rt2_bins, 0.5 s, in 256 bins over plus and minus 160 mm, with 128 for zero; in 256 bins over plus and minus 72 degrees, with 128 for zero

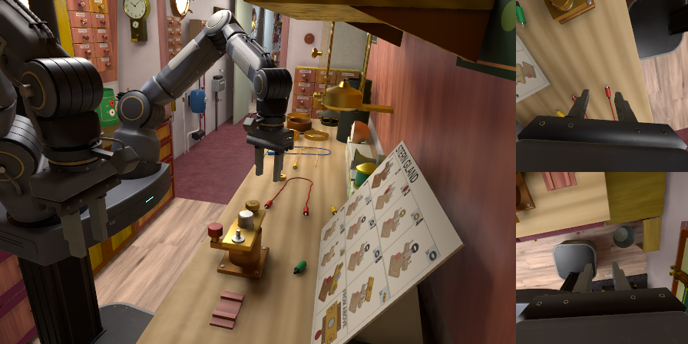R 372 -314 155, -1 0 -100, 6 -100 0, 33. L 495 133 119, 0 0 -100, -95 31 0, 45. Base. Camera 750 -629 453, -32 87 -38, 93 36 4

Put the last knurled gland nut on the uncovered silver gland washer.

0 128 128 128 128 128 128 178 117 211 109 128 128 205 150 128 128 128
